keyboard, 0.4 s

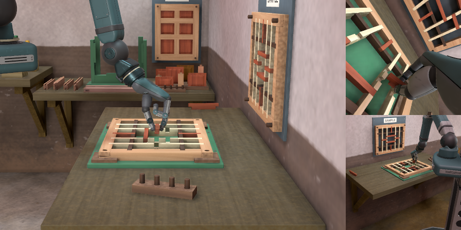R -42 335 1317, 2 96 -26, 100 -2 3, 0, tips 15 37 124, 16 58 126, 7 45 62. Base. Camera 413, 0 22 97, 100 -1 0

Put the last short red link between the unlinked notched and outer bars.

> a3 f12 w1 k2 l4 x1
